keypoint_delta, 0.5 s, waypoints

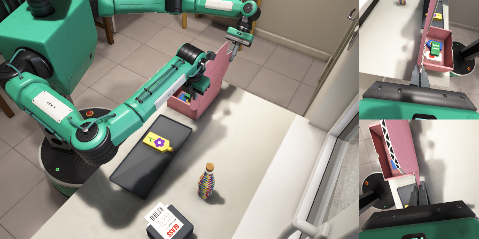R 66 734 694, 11 98 17, 81 1 -58, 2. L 232 759 943, -36 74 -56, -85 -1 53, 2. Base. Camera 1651, 1 78 62, 100 -2 0

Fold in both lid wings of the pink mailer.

R477500528525500491512499469 L436501521568500466584500485 B500500500
